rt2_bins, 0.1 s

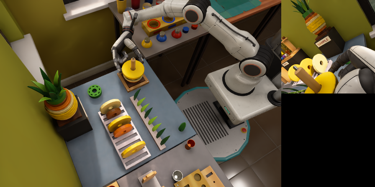R 555 -297 95, -10 95 -29, 99 10 1, 71, tips 20 5 177, 21 129 178, 9 64 89, -15 61 79, -31 59 72. Base. Camera 793 313 982, -22 -43 -88, -92 39 4

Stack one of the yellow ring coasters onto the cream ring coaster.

0 128 128 124 128 128 128 152 128 128 128 128 128 128 128 128 128 128 128 128 128 128 128 128 128 128
